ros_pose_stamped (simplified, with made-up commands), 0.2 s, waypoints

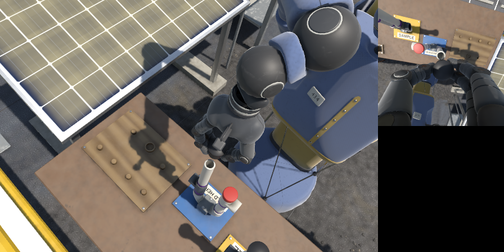R 690 -59 354, 8 -2 -100, 27 -96 4, 22, tips 0 -21 175, 15 22 177, -15 23 178. Base. Camera 946 72 939, -36 -33 -87, -77 63 8
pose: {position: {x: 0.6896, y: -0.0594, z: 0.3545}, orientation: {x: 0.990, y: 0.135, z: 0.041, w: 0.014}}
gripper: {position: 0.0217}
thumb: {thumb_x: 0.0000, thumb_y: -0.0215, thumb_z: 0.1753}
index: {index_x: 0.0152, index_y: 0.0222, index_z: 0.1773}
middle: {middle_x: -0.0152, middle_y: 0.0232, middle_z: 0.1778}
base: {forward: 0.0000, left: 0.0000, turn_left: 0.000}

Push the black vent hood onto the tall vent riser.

pose: {position: {x: 0.6891, y: -0.0577, z: 0.3516}, orientation: {x: 0.990, y: 0.135, z: 0.041, w: 0.012}}
gripper: {position: 0.0070}
thumb: {thumb_x: 0.0000, thumb_y: 0.0110, thumb_z: 0.1586}
index: {index_x: 0.0152, index_y: -0.0047, index_z: 0.1664}
middle: {middle_x: -0.0152, middle_y: -0.0055, middle_z: 0.1659}
base: {forward: 0.0003, left: 0.0000, turn_left: 0.000}
